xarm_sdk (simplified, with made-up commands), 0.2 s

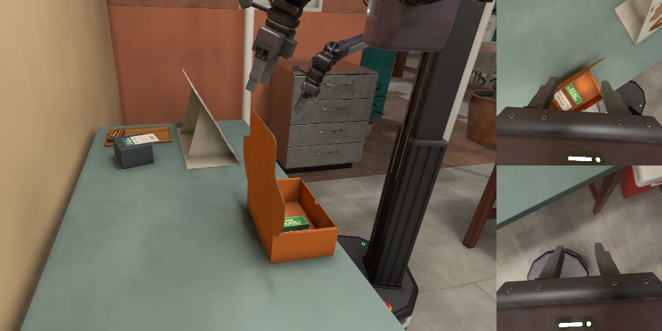R 311 -222 915, 38 0 -92, 0 -100 0, 48. L 454 382 1149, 31 -11 -94, -33 -94 0, 68. Base. Camera 421 1136 1314, 6 -89 -45, -100 -8 4
right.set_servo_cartesian([311.2, -221.9, 914.6, 180.0, -22.4, -0.1])
right.set_gripper_position(367)
left.set_servo_cartesian([453.9, 381.9, 1148.9, 179.9, -19.1, -19.2])
left.set_gripper_position(529)
base.move(0.0, 0.0, 0.0)

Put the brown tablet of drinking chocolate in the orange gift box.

right.set_servo_cartesian([311.1, -222.0, 914.4, 180.0, -22.4, -0.1])
left.set_servo_cartesian([454.3, 382.0, 1149.0, 179.9, -19.0, -19.2])
base.move(41.1, -1.6, -4.5)
